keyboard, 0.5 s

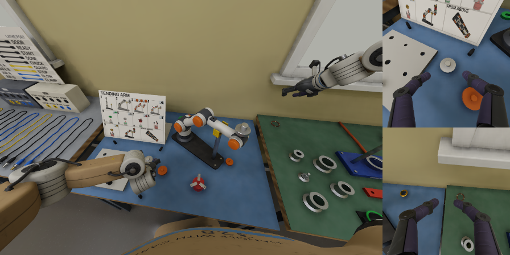R 452 325 507, 7 75 65, 99 0 -11, 29, tips 0 -23 146, 0 23 147. L -230 603 312, -29 71 64, 92 2 39, 64, tips 0 41 146, 0 -40 146. Base. Head -9 47. Camera 663, 0 73 68, 100 0 0

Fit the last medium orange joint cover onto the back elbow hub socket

L> d74 f13 s28 k3 e8 l2
